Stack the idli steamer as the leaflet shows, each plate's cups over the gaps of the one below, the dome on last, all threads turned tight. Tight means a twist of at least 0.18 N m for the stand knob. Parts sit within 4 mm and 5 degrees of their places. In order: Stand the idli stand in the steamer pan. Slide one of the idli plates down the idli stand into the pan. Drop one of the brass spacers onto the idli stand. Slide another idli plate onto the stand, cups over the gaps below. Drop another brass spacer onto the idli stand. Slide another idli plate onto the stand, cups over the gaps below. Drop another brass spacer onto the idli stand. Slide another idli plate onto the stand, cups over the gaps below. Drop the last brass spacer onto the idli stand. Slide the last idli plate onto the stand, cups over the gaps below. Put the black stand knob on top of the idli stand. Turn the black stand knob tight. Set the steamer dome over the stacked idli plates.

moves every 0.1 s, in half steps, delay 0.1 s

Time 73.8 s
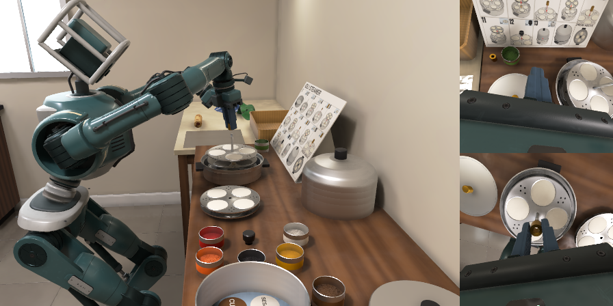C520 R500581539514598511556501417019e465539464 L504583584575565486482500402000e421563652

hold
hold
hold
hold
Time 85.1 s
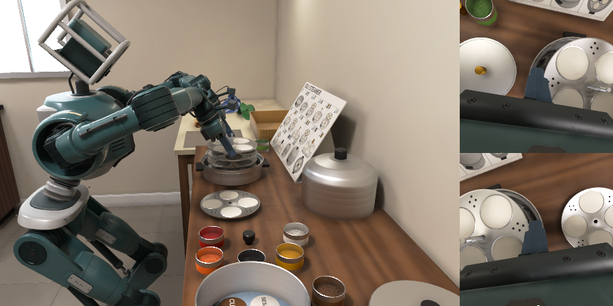C520 R502597514550586503503502400000e460542439 L501599562549587501502500400000e448559631

R501480493 L501480506
R500476479e485486481 L503472514499496503500
R500480463501500497500 L508472523497492504500
R500500438500500496500 L517486534497484506500
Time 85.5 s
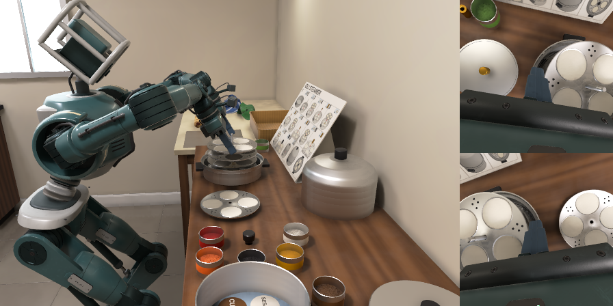C520 R502592511551586503503502400000e457540434 L502594564548587502504500400000e447557632

R499522420500500496500 L525504545494476510510
R499536409500500496500 L531516551493470513509
R499540404499498494500 L530520554492468514516
R499542404501498493500 L530520554492470514500
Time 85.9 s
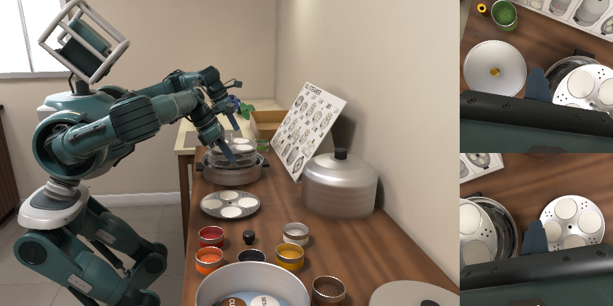C520 R502597493554584504504502400000e449548417 L508596574540591506523496403000e446559633

R498542402501500493500e432544424 L531520556493470513524
R498542402499500494500e427544431 L532520553493468513500
R500540406499498494500e425550439 L532520553492468511519
R499542409500498496500e423550449 L530522554492470511500
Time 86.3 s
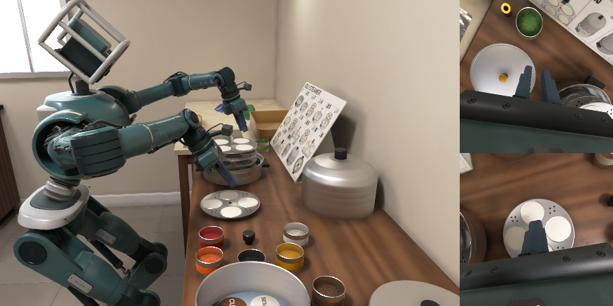C520 R502607471559581504505502400000e433559401 L515600587529595509546494411026e446561633

R499538416500500496500e427542461 L529522552493470513500
R500528434500500496500 L531520551493468513500
R500516459 L531518551493468513500
R501508481499500498500 L530520554493470513500
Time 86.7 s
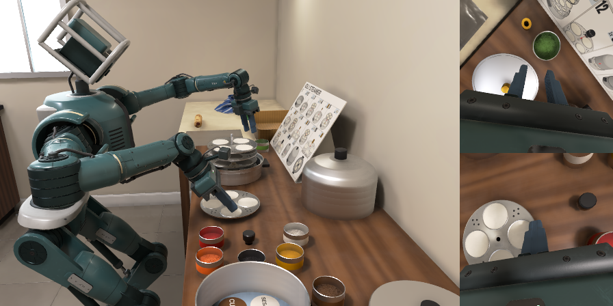C520 R502614455562578505506502400000e420567394 L521605598517598509567495426032e449563631

R500502496 L531520551492470511500
L530520550492470511500
R500500500 L527518544492472511500
L521514534496480509500
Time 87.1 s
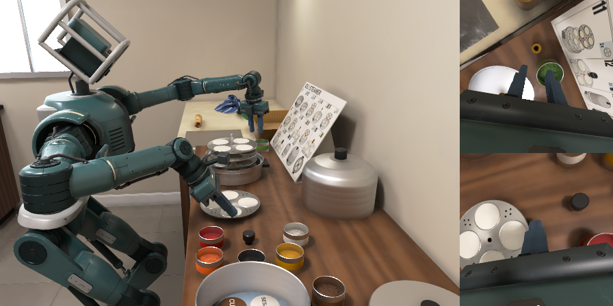C520 R502614453562578505506501400000e419567394 L528609610506600506582499443032e454565625

L515508523498486505500
hold
L502500503
hold
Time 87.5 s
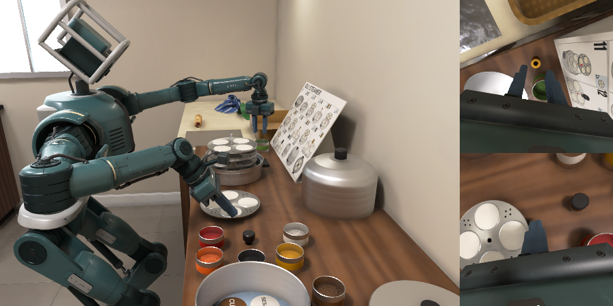C520 R502614453562578504506501400000e419567394 L530611614502600505587501450032e456565621

hold
L500510500
L500522500
L499540503
L499550503
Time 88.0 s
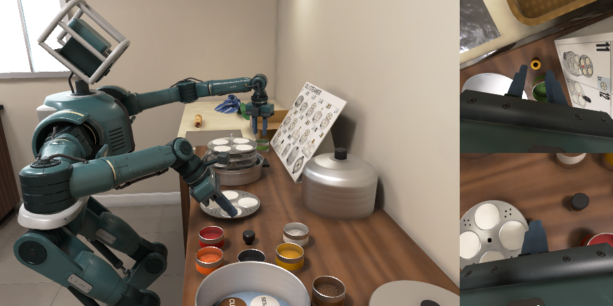C520 R502614453562578504506501400000e419567394 L530614614502600505587501450032e455567622

L498548501
L500538500
L500524500
L500514500
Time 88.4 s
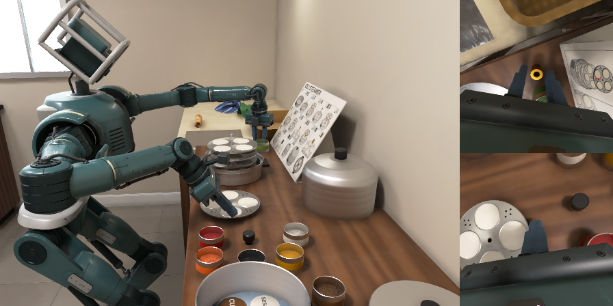C520 R502614453562578504506501400000e419567394 L530623614502600505587501450032e455571623

L500506500
hold
hold
hold
L500500500499498498480
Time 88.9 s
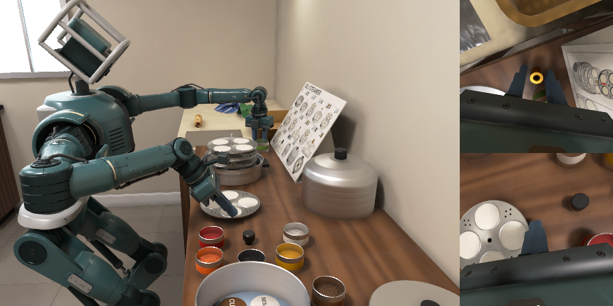C520 R502614453562578504506501400000e419567394 L530625614502600505587501450032e455571624

hold
L501500502500500500500
hold
hold
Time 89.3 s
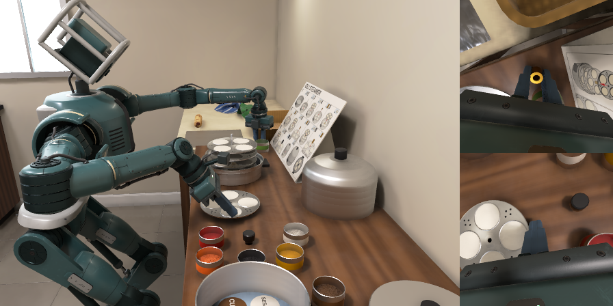C520 R502614453562578504506501400000e419567394 L530625615502600505587500451019e455572624

L500498500
L499486498500502500492
L499468498500504500500
L500444496500510500500
L498428492500518500500
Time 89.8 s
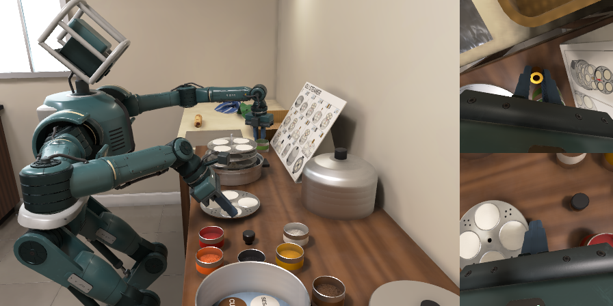C520 R502614453562578504506501400000e419567394 L530620614503600505586500449019e455568623

L495418487500528500500
L493418483500534500500
L489430472500534500500
L484446459500534500500
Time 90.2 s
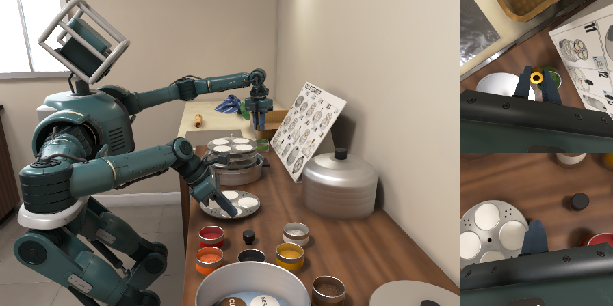C520 R502614453562578504506501400000e419567394 L529602611504600504573500431019e455561622

L478464444500534500500
L472476431500536500500
L470484425501534502500
L469484421500534500500
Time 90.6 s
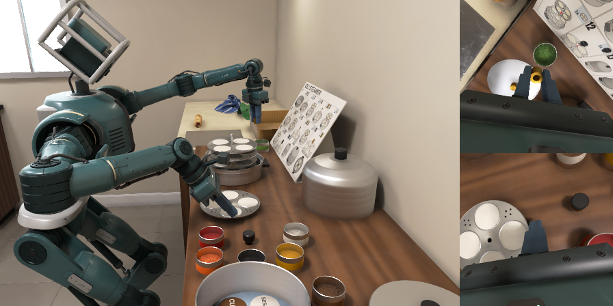C520 R502614453562578504506501400000e419567394 L524595598505600503552500414019e454558622

L469484421500534500500
L470484423500534500500
L469484421498536501500
L468484422498536501500
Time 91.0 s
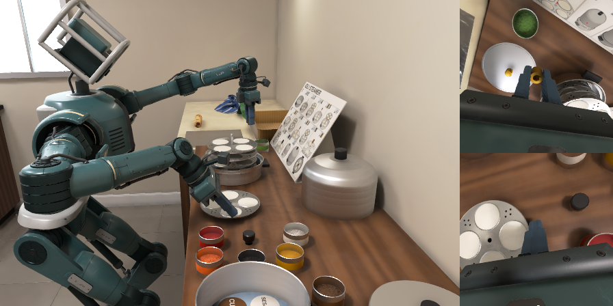C520 R502614453562578504506501400000e419567394 L518591580505600502527500404019e456557619

L469484421500534500500e506474474
L469484421500534500500e504464470
L468482422500534500500
L469484424500534500500
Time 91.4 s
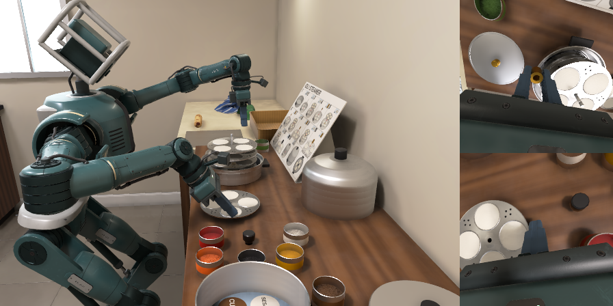C520 R502614453562578504506501400000e419567394 L511588562506600500500500400019e457551613

L470484423500536500500
L470484423500536500500
L472488431500530500500
L476494440500526500500
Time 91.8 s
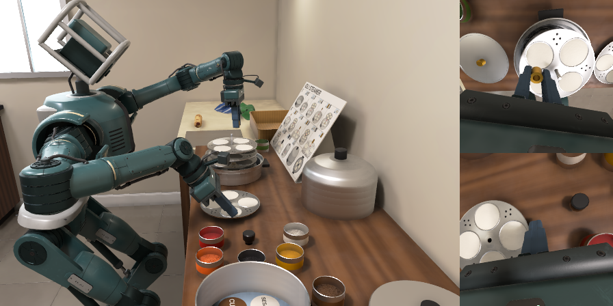C520 R502614453562578504506501400000e419567394 L504584545505600499474500404019e460549604

L485500460498518501500
L491502480498508501500
L496502493500502500500
hold
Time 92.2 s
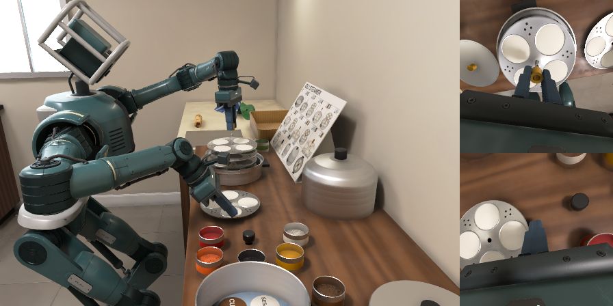C520 R502614454562578504506501400000e419567394 L501584538505600498463500407019e461549600

hold
hold
L503502501
L503506501
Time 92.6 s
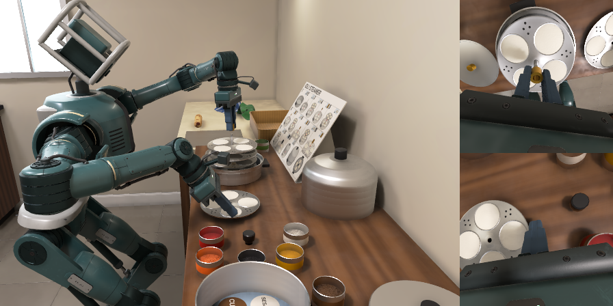C520 R502614453562578504506501400000e419567394 L501584537505600498463500407019e461549600

L503512501
L504514503
L501522502
L500532500
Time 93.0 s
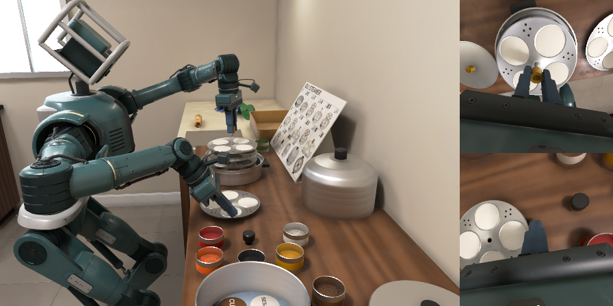C520 R502614453562578504506501400000e419567394 L501588538505600498463500407019e461551601

L500540500
L500542500
L500530500
L501518502500500500512
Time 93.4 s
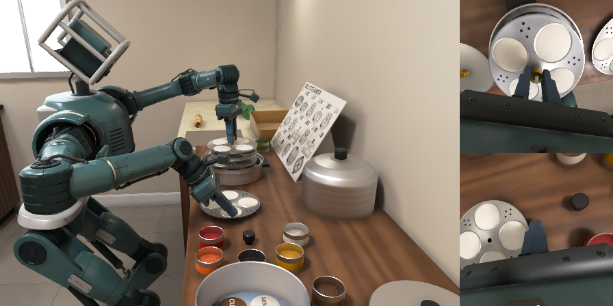C520 R502614453562578504506501400000e419567394 L501596538505600498463500407019e462555602

hold
hold
hold
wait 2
L492492502
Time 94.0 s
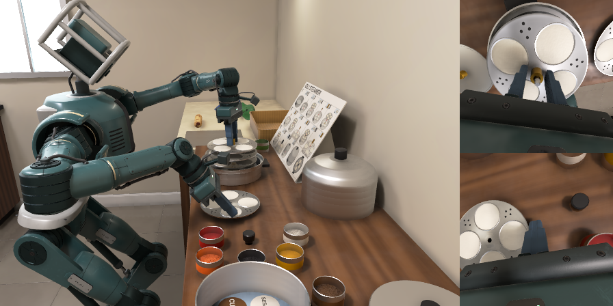C520 R502614453562578504506501400000e419567394 L501597538505600498463500407031e462555603

L482484505
L471470502499498498500
L467460494499496494500
L479458466497490486500
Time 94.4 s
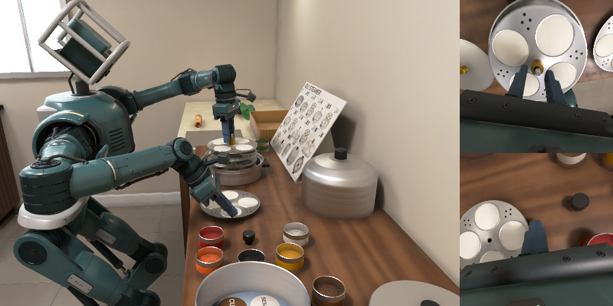C520 R502614454562578504506501400000e419567394 L497592538506600498464500407031e460552605

L492462436495486480490
L502472414495482475500
L507488407496480472482
L509518417495480471500
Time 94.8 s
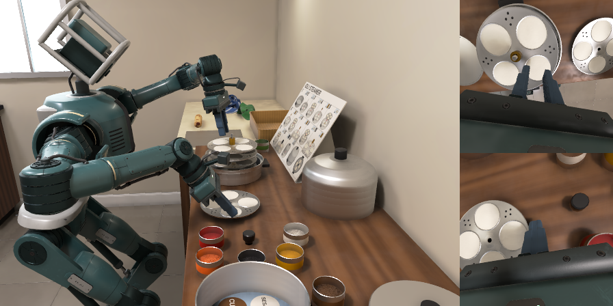C520 R502614453562578504506501400000e419567394 L496585523523597497475502403017e461546593

L508548433495480471488
L509574451495480471500
L509590463495480471500
L507592468493482472500
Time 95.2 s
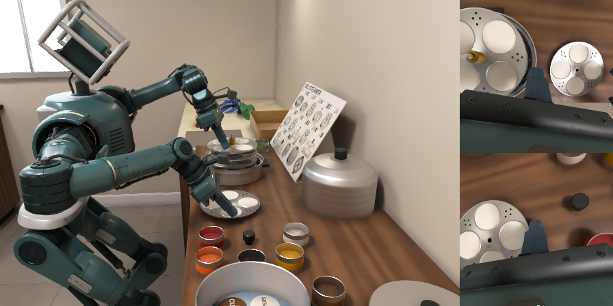C520 R502614453562578504506501400000e419567394 L498597509545589499492504400000e463549583

L507584471494482473500
L504562479495486480500
L501540486498492488500
L501518493499496494500
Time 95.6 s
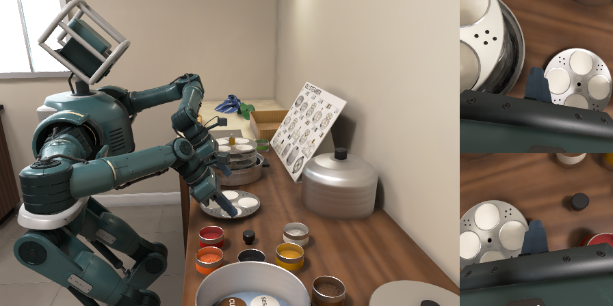C520 R502614453562578504506501400000e419567394 L499613504560580502503501400000e464555576

hold
L501500502
hold
L500502500
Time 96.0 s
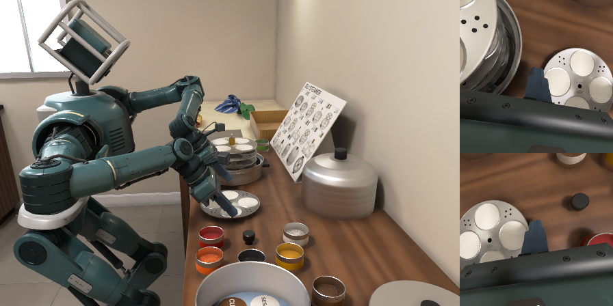C520 R502614453562578504506501400000e419567394 L499615503561579503505500400000e464556575

R500504500 L500510500
R499510503 L500520500
R497520504 L502528499
R497524504 L501532497
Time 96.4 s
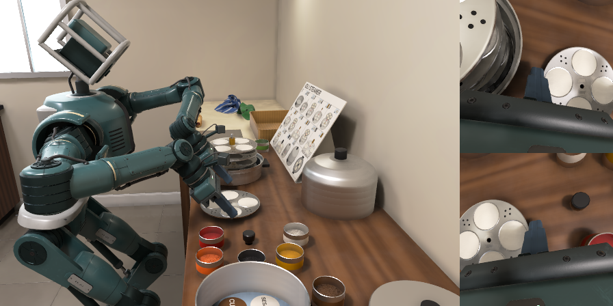C520 R502616454562578504505501400000e419568394 L499618503561579503505500400000e465558575

R499522503 L501526497
R501516502 L499516498
hold
hold
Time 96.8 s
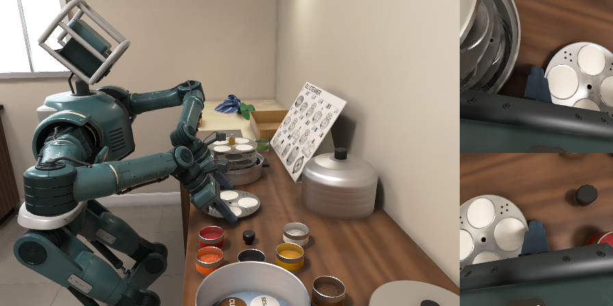C520 R502620454562578505506501400000e420568394 L499623503561579503505500400000e465560574

L500500500
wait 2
R500500504 L500502496
R499500507 L501502493
R499502510 L501500490
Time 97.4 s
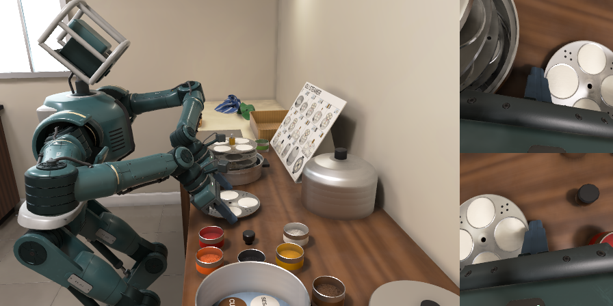C520 R502620455562578504506501400000e421568395 L499623502561579503504500400000e465560573

R499500510 L500498491
R499494507 L499492494
R498484508 L499484494498500501500
R496464514 L497464502e497476506
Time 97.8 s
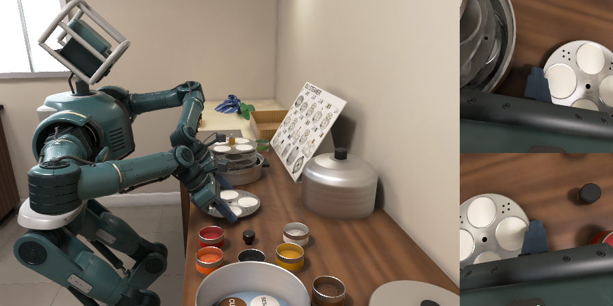C520 R502619456562578503505501400000e422568395 L499622502560580504506501400000e465560572

R495446524503496501500 L491446509e495466516
R490430535 L488430523497500499500e493458529
R486420545502496499500 L484420532
R483412551e526460518 L480412539498500501500
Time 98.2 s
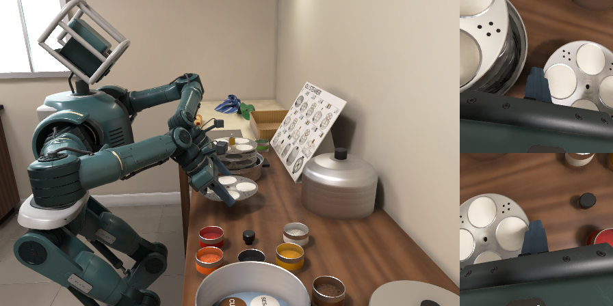C520 R500605461562578504506501400000e424563396 L497608507561579505506501400000e463551579

R484412553502496499500e526448522 L480414539
R485414554e528448526 L482414542498500501500
R487420558503496501500 L483418544497498499500
R493436568 L489434554
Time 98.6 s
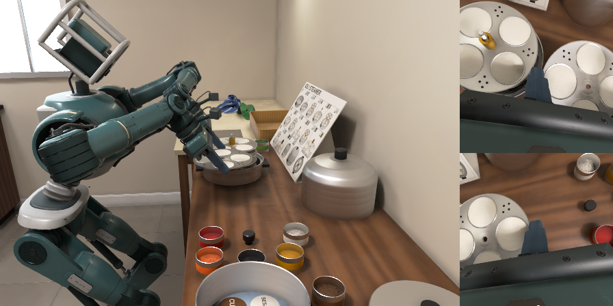C520 R496587472562579505507501400000e430552402 L493589518560580506508501400000e460542590

R499454581502496499500 L496454566
R506472593 L504474580498500501500
R513484601502496499500e561450571 L510486588
R518492602e559456577 L516492590
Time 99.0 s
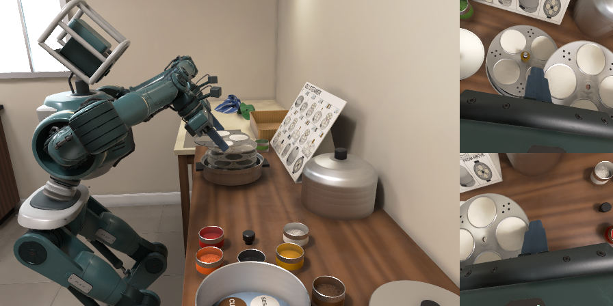C520 R497581490561579506509501400000e442542415 L494583536560580506509501400000e455541607

R521494603502496499500e558464582 L519494590499500498500
R525498598e550474582 L523498586499498498500
R526502591504496500500e543484577 L525502578
R521508571 L519510558498500501500
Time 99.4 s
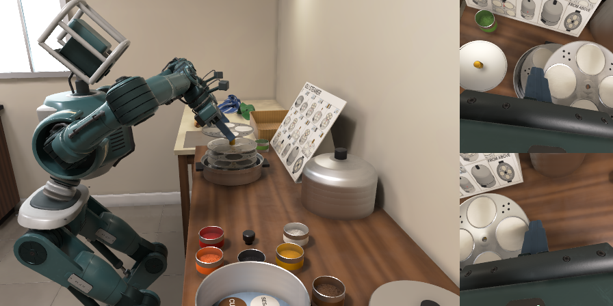C520 R503581510561579507510501401000e453536432 L499583555560580507511501401000e448545624

R513514548502496499500 L511514535
R506516527 L505514513
R501512513 L503512501
hold
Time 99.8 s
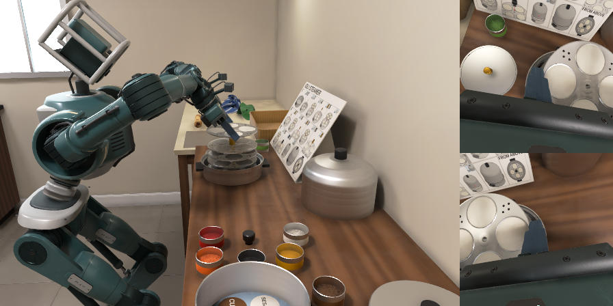C520 R504584515561579507511501401000e457536438 L500586561560580507511501401000e446548629

L499502494
hold
L499498494
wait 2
R498500505 L501500493
